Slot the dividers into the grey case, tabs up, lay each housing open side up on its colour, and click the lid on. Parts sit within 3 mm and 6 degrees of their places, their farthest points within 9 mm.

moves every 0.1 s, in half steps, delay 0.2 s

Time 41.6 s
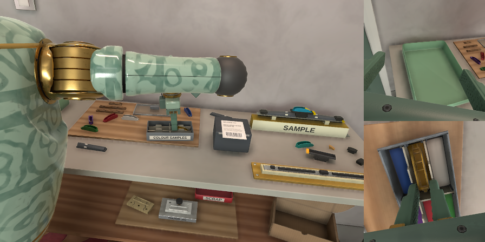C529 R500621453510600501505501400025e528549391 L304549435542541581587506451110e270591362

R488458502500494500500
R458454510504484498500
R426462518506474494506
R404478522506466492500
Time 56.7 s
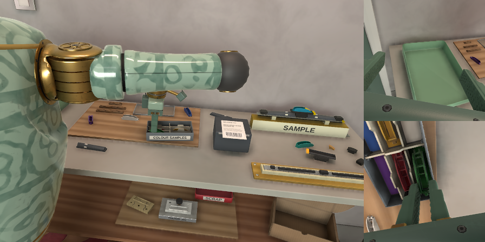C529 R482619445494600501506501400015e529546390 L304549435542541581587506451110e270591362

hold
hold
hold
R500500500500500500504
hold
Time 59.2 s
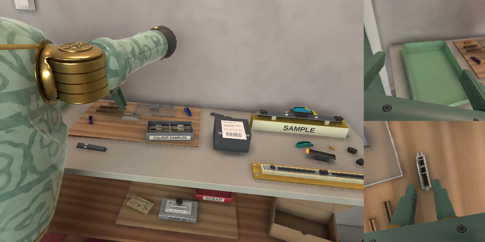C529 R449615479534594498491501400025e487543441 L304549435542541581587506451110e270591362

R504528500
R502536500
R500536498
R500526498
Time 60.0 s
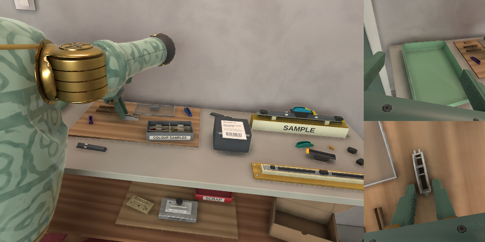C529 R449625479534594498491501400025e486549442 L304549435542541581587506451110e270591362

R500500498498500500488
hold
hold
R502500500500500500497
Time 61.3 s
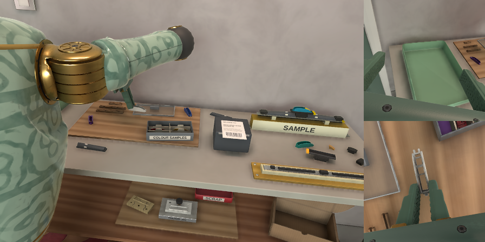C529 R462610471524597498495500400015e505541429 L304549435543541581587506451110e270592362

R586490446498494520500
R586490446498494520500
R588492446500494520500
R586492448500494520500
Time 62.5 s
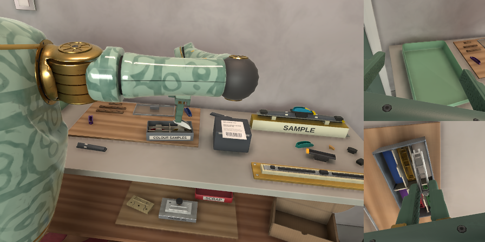C529 R503609446491600500506501400015e531545378 L304549435542541581587506451110e270591362

R498522498500500496500
R498530498
R498530500
R500526500
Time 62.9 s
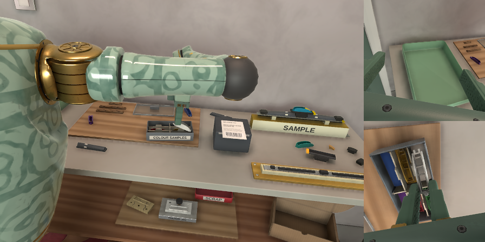C529 R502613446493600500506500400015e530546379 L304549435542541581587506451110e270591362

R500522498
R500518500
R500512500
hold
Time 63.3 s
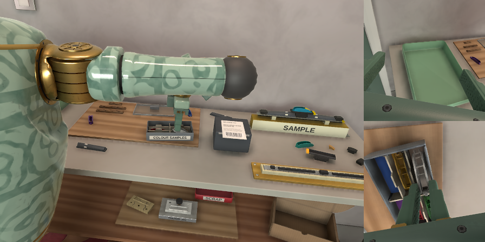C529 R502618446493600500506501400015e530546381 L304549435542541581587506451110e270591362

hold
hold
R500502498500500502510
R500502498500500502504
hold
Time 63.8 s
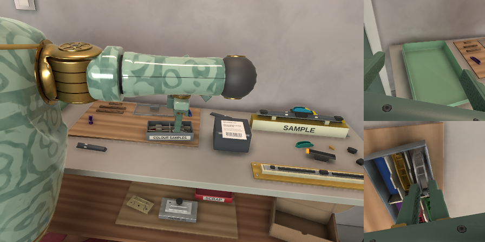C529 R502619446494600500506501400019e530546381 L304549435542541581587506451110e270591362

hold
R502488504500504498500
R502470512500508498500
R504462534500522496506
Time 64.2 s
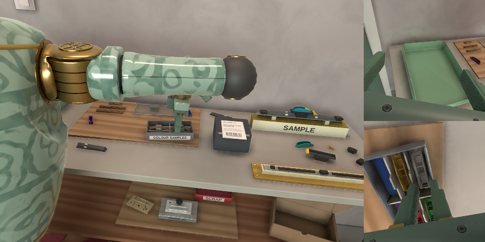C529 R502619446493600500505501400019e530546381 L304549435542541581587506451110e270591362

R508468564500542494500
R512480588498556490500
R514490598498564488500e476486590
R514496602502568488500e468484592
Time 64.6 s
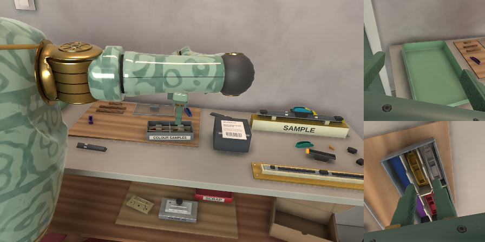C529 R504612456497600501482500402025e528545391 L304549435542541581587506451110e270591362

R516496604504568488500
R514500604506568488500
R514500604508568488500
R514502598508566490500
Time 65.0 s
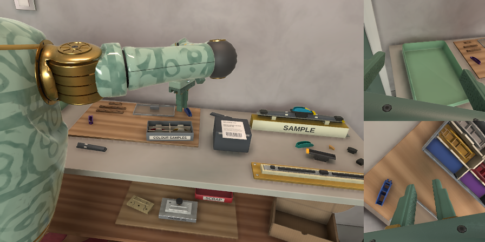C529 R507611478505600501437504422025e520543411 L304549435542541581587506451110e270591362

R514506592508560490500
R510512574508548492500
R506520546506530494500
R504518522504514496500
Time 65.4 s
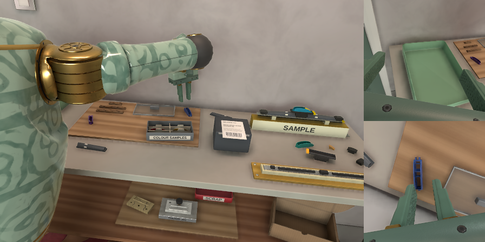C529 R509612498512599501410512459025e506545428 L304549435542541581587506451110e270591362

R504510508
R502502500
hold
hold
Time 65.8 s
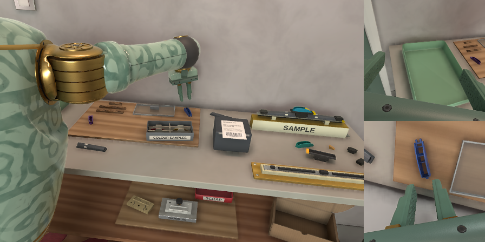C529 R510616503514599502406514469025e503547431 L304549435542541581587506451110e270591362

R500514500
R500528498500502500500
R502536498
R502536498
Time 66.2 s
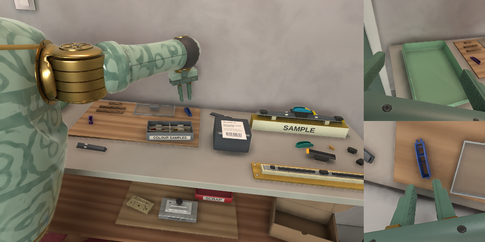C529 R510617503514599502406514469025e503549431 L304549435542541581587506451110e270591362

R500528500
R498516500
R498508500
R500502500500500502488
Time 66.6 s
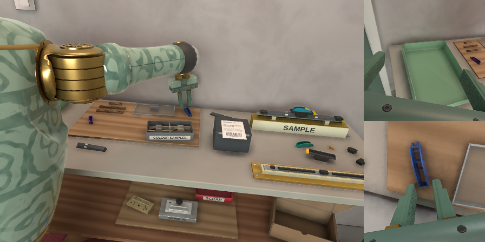C529 R510624503515599502406514469025e501552432 L304549435542541581587506451110e270591362

hold
R500500498500500500500
R500500498500500498496
R502496498
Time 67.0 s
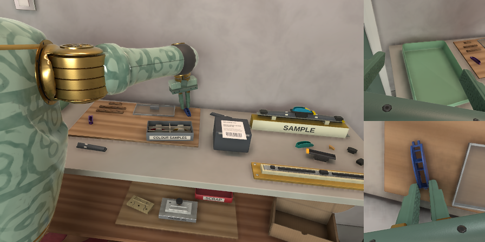C529 R510625503514599502406513469015e501552432 L304549435542541581587506451110e270591362

R500474500
R500450496500496502500
R494436476498480510500
R490434454496462516500
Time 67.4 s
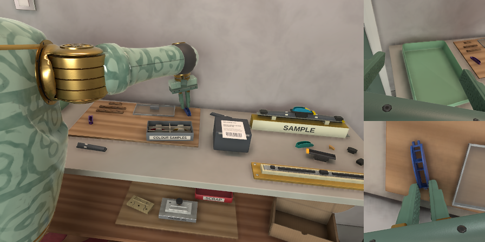C529 R510622503514599502406514469015e503550431 L304549435542541581587506451110e270591362

R488452440494450522500
R486474434494444526500
R484488432498442526500
R484490432502442526500
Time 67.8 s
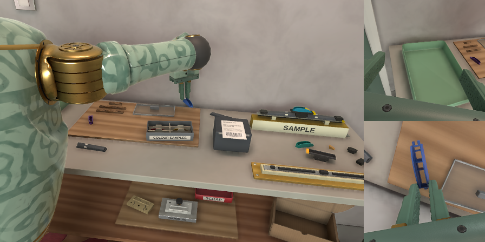C529 R508610493502600502418502443015e514544419 L304549435543541581587506451110e270591362

R484490432504442528500
R484490432506442528500
R484490432510442528500
R484490432512442528500
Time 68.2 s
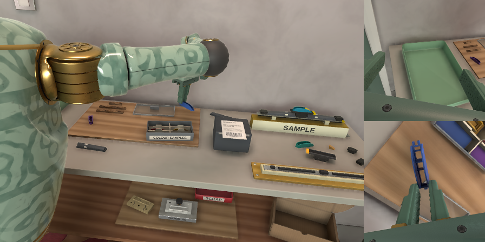C529 R505608479482598501450492414015e523544406 L304549435543541581587506451110e270591362

R484492436514446526500
R486496442514452524500
R490506456512464520500
R494514472508478514500
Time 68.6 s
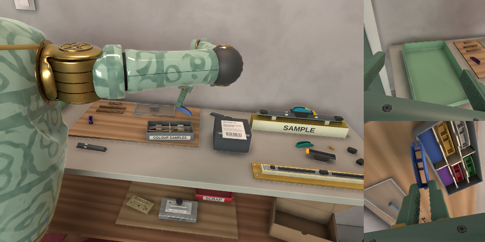C529 R501606465464593499491496401015e528545393 L304549435543541581587506451110e270591362

R496510486504490506500
hold
hold
hold
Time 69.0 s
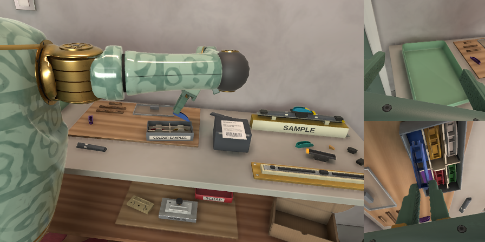C529 R500608460457590498506501400015e529546390 L304549435542541581587506451110e270591362

R500500500504500496500
R500500500508502494500
R498500498510502490500
R498500498512502488500
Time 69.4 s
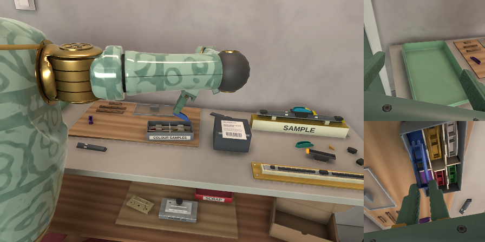C529 R500608460459591501505503400015e529546389 L304549435542541581587506451110e270591362

R498498500510502490500
R498498500508502494500
hold
hold
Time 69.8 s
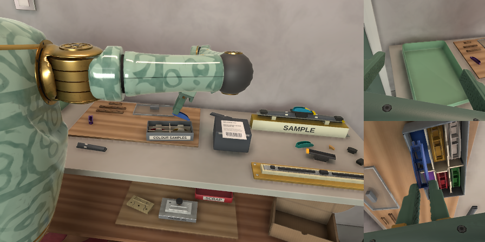C529 R500608460466594508504510401015e530545385 L304549435542541581587506451110e270591362

hold
R500510500504502502500
R502520500508504504500
R502528498
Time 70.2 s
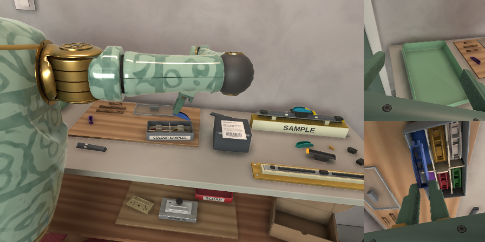C529 R500609460466593510503512401015e530545384 L304549435542541581587506451110e270591362

R500530498
R500528500
R500522500
R500516498
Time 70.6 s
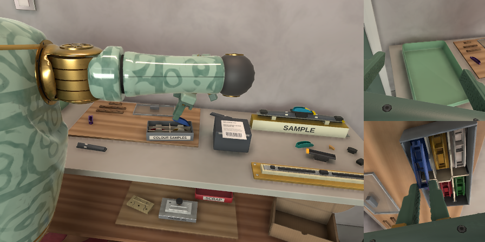C529 R500615460465593513502514401015e530546384 L304549435542541581587506451110e270591362

R500512498
hold
hold
hold
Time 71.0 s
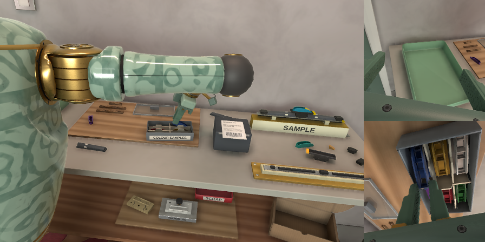C529 R500618460465593513502514401015e530546385 L304549435542541581587506451110e270591362

R500498500502500504500
R502498502502500508500
R502500500500502508500
hold
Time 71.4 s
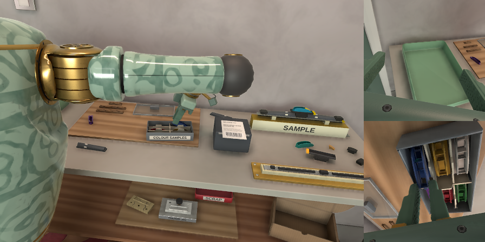C529 R500618460462592513502515401015e530546384 L304549435542541581587506451110e270591362

R498500498500500500500
hold
R500500500500500500510
R500500500500500500504
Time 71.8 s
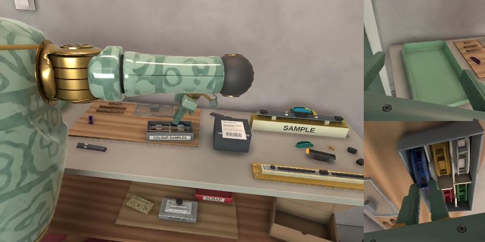C529 R500618460461591514501515401015e530546384 L304549435542541581587506451110e270591362

hold
hold
R498494500
R490480500502494498500
